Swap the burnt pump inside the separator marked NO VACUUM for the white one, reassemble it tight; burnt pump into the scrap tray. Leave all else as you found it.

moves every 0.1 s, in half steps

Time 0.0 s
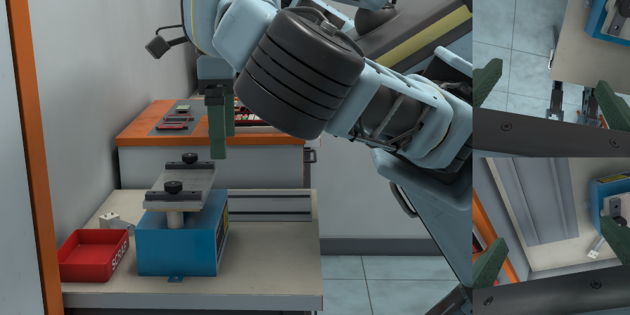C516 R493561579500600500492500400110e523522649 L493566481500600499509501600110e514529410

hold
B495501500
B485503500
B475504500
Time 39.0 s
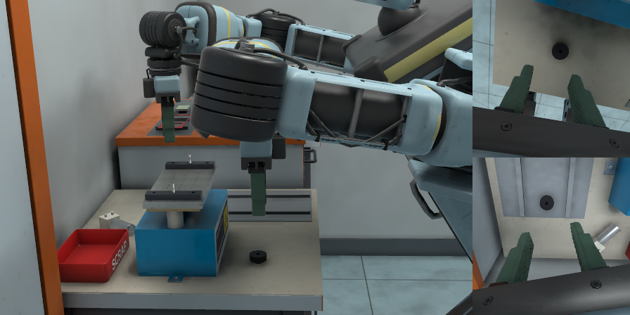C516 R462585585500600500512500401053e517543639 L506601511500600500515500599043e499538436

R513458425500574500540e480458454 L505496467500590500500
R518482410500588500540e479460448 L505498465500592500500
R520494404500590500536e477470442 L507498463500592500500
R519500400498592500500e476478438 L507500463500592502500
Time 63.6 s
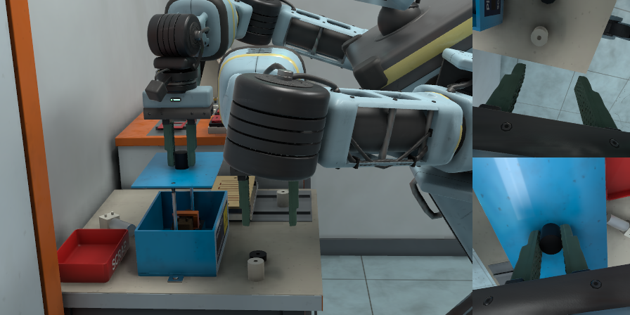C516 R473583530500600500400500509023e507529600 L509600494500600500600500492060e509543417

R520468563 L498500502
R527486584 L491500511
R530494592e528492590 L480500522
R532500592e534494589 L459500540
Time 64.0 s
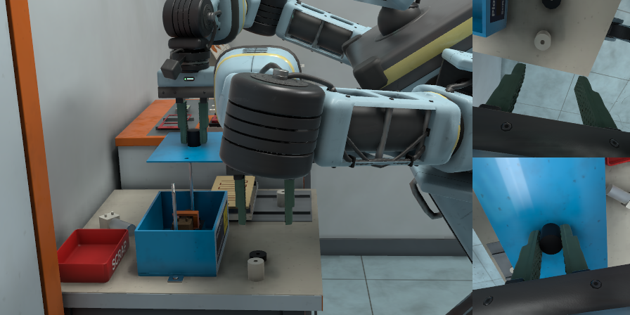C516 R479578547500600500400500509023e512526617 L507600497500600500600500492060e507543420

R532500592 L443498555
R530500594 L432498566
R530500594 L426500573e464494573
R532498592 L424500575
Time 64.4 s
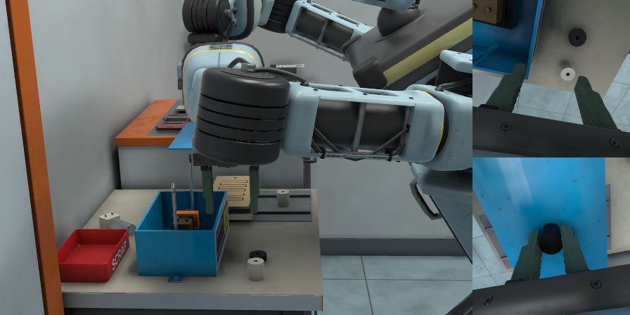C516 R485579567500600500400500509023e520527636 L493600510500600500600500492060e499542434

R532502590 L426500573
R527520578 L430500568
R522542564e541524553 L437498562
R514568541 L454500546
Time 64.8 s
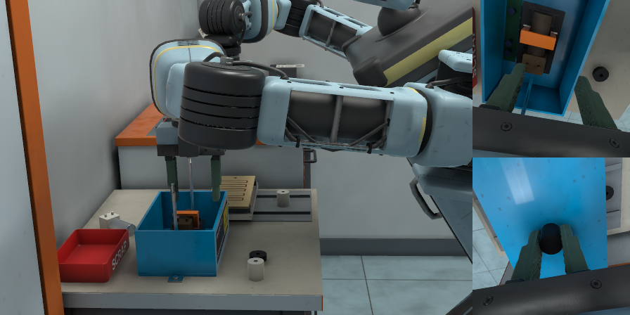C516 R491583585500600500400500509023e531532651 L477600525500600500600500492060e494543450

R508586517 L470500529
R504596504 L485500511
R500592500e490538503
R500578500e492528501
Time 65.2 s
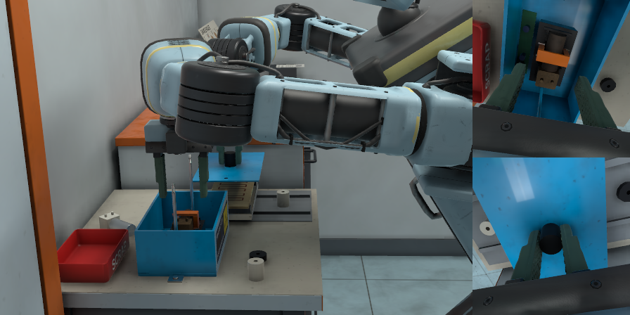C516 R492604587500600500400500509023e530541654 L473600529500600500600500492060e493544455

R502560500
R502538498
R500520498
hold
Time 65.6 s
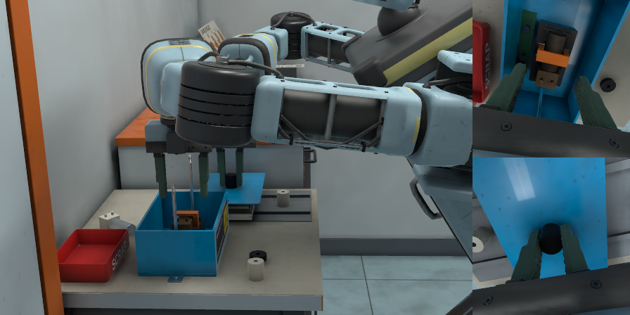C516 R492613587500600500400500509023e529545653 L473600529500600500600500492060e493544455

R500502500498500500523
hold
hold
hold
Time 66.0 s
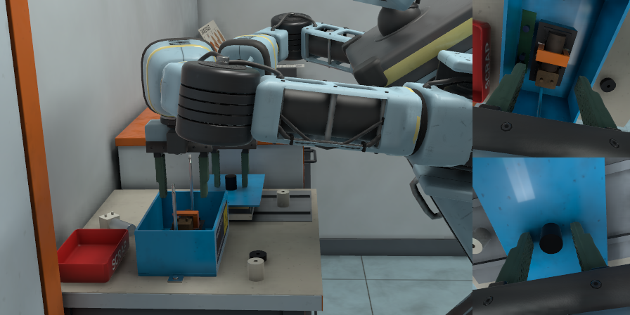C516 R492614587500600500400500509046e529545654 L474600529500600500600500492060e493544455

hold
hold
L500508504
L501520508
L499536512500502498500e497512510
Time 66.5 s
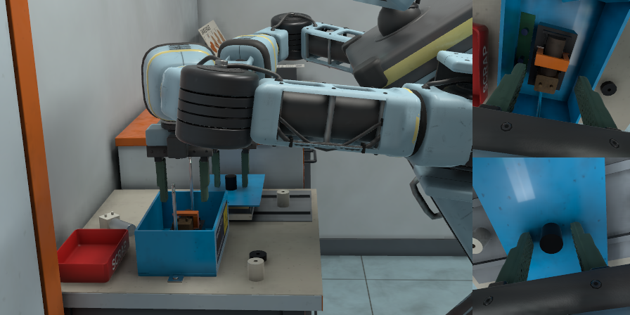C516 R492614587500600500400500509046e529545654 L474603530500600500600500492060e493545455

L499546514
L501544510
L500536504
L500522500
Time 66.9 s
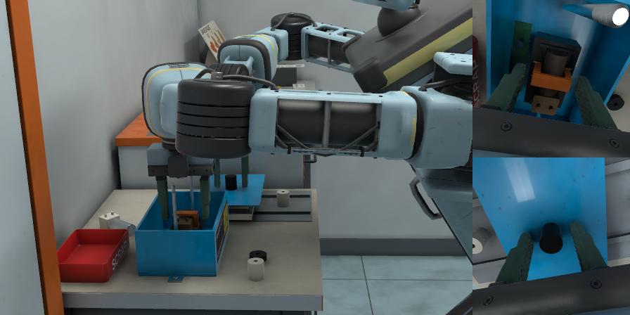C516 R492614587500600500400500509046e529546654 L474612532501600500600499491060e492549458

L500514500
hold
hold
L500498500500500502460
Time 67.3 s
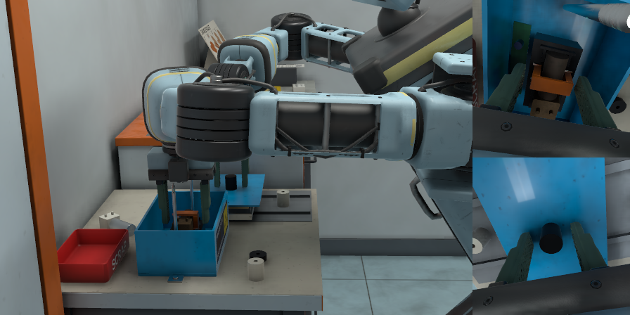C516 R492614587500600500400500509046e529546654 L474613532500600500600500491060e492550458

L500500500500500502460
L500500500500500500460
L498500500500500500460
L500500500500500500490
L500500500500500500490
L500500500500500498490
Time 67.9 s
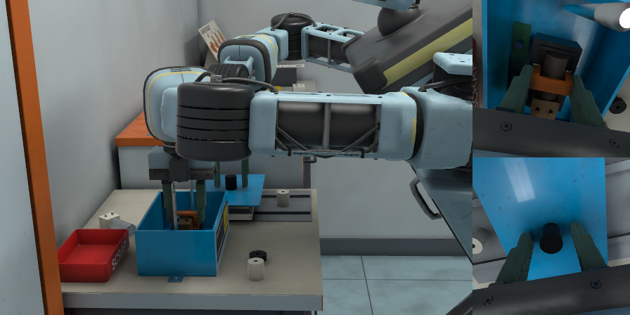C516 R492614587500600500400500509046e529546654 L474613532500600500600500491043e492550457

hold
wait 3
L500488500
L500476500
L500460498
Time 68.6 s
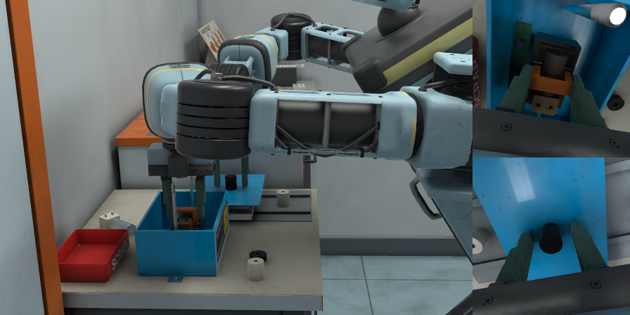C516 R492614587500600500400500509046e529546654 L474610532500600500600500491043e492549457

L504452500
L518452498e503468494
L540458496e507466489
L568476492
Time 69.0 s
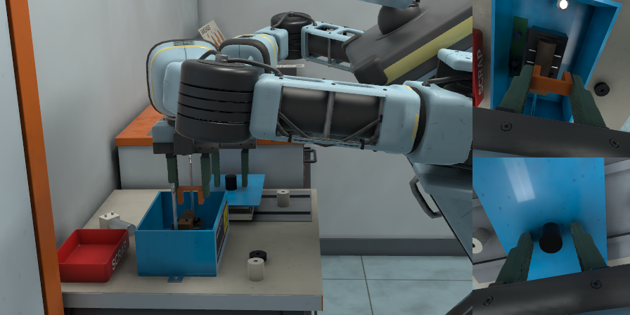C516 R492614587500600500400500509046e529545654 L478600531500600500600500491043e493542456

L591494490
L601498489
L597504489e504490496
L580522493e500500504
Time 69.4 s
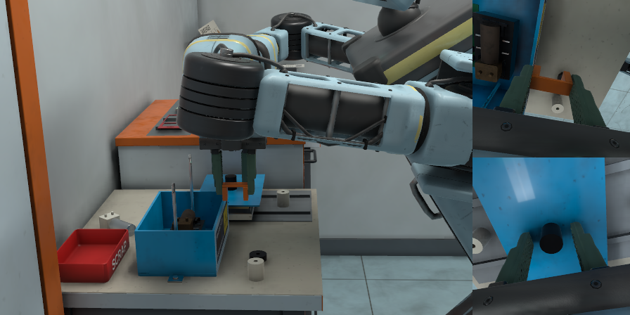C516 R492614587500600500400500509046e529545654 L498600529500600500600500491043e494540453

L556546495e497518506
L528574498e491536509
L508590499498498500500
L500580500
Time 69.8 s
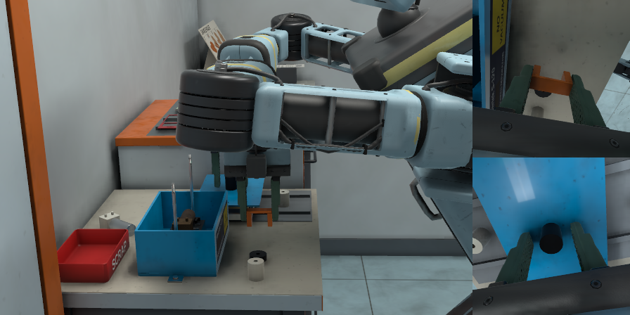C516 R492614587500600500400500509046e529546654 L506614528500600500600500491043e492547454

L500560500
L500536500
L500520500
L498508500
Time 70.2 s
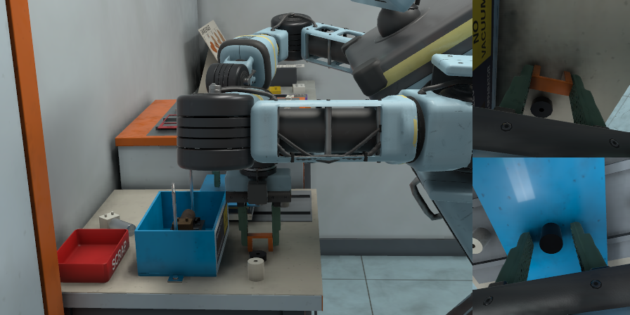C516 R492614587500600500400500509046e529546654 L506623528500600499600500492043e492553455

L498502500500500500517
hold
L500502500
hold
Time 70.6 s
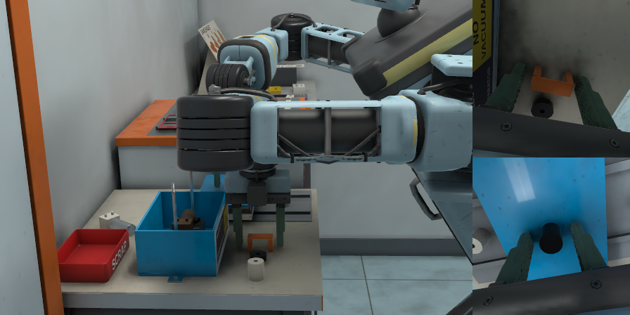C516 R492614587500600500400500509046e529546654 L506624528500600499600500492060e492553455

hold
hold
hold
L500488500
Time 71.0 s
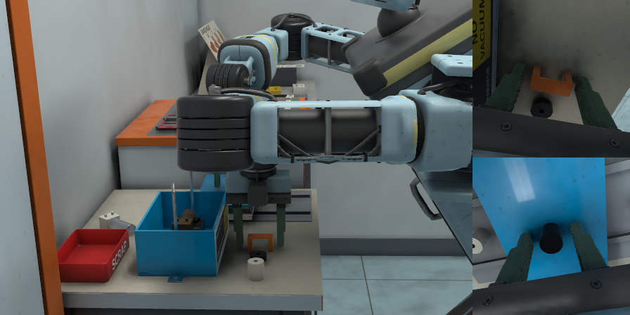C516 R492614587500600500400500509046e529546654 L506623528500600499600500492060e492553455

L500472500
L500448500
L500426500e505454493
Re500498500 L496414500e509446491
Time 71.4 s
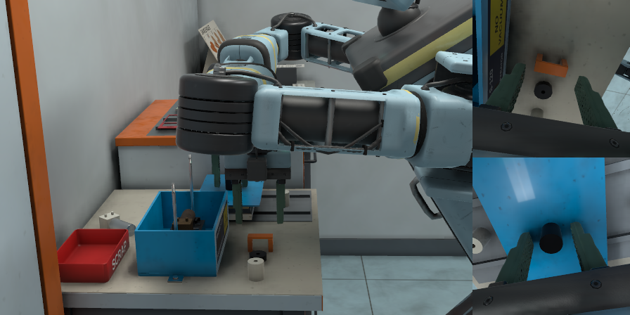C516 R492613587500600500400500509046e529545654 L506610529500600500600500492060e493547454

L488416497500502500500e509454489
L463442493e508472481
L437470489500500500490e506488477
L416490485
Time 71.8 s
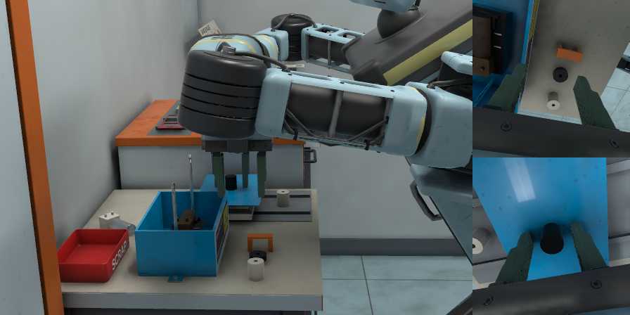C516 R492614587500600500400500509046e529546654 L496599527500600500600500491051e494540451

L404496484500500500500
L402504485
L408506484e499510494
L435526488e498516496
